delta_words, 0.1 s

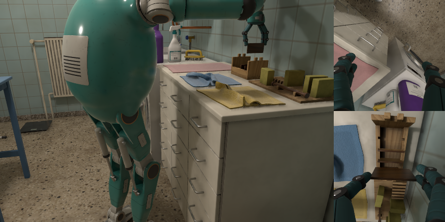R 438 94 1285, 1 100 0, 94 -1 33, 87, tips 0 -44 145, 12 61 147, -12 60 147. L -171 102 1601, 9 99 11, -77 0 64, 126, tips 0 75 145, 12 -74 147, -12 -74 147. Base. Camera 1133, 0 34 94, 100 1 0

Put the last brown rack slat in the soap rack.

R left 12 down 4 away 36 tipaway 0 close 15t500506500i500500500m500490501 L right 0 B500500500
